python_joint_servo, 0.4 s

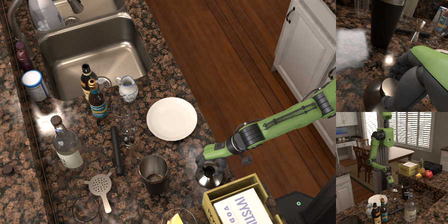R joints -12 15 102 -50 49, 450 -251 956, 20 23 -95, 82 -57 4, 34, tips 15 23 124, 24 71 125, 6 72 124, -10 40 64. Torso joints 945. Camera 788 259 2318, -18 -50 -85, -93 36 -1
arm.servo_j([-0.203, 0.259, 1.784, -0.870, 0.855])
arm.gripper.move(0.034)
arm.move_thumb(0.015, 0.023, 0.124)
arm.move_index(0.024, 0.071, 0.125)
arm.move_middle(0.006, 0.072, 0.124)
arm.move_ring(-0.010, 0.040, 0.064)
torso.move(0.945)

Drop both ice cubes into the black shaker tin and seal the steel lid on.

arm.servo_j([-0.206, 0.267, 1.823, -0.907, 0.866])
arm.gripper.move(0.018)
arm.move_thumb(0.018, 0.056, 0.113)
arm.move_index(0.022, 0.054, 0.121)
arm.move_middle(0.005, 0.054, 0.119)
arm.move_ring(-0.010, 0.041, 0.059)
